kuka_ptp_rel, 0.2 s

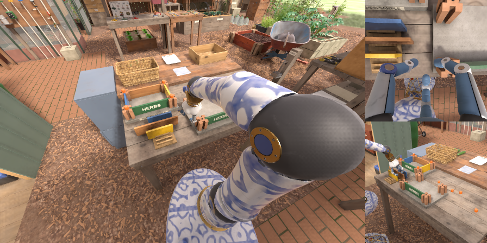R joints -7 -2 5 122 -2 39 115, 467 78 155, 35 5 -94, -19 -98 -12, 38, tips 0 -27 147, 23 13 146, -23 13 146. Torso joints 482. Base. Camera 16 146 642, 64 -4 -77, -7 -100 0

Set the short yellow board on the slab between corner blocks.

PTP_REL {A1 -3.47, A2 0.65, A3 4.18, A4 -0.27, A5 -2.90, A6 0.46, A7 9.73}
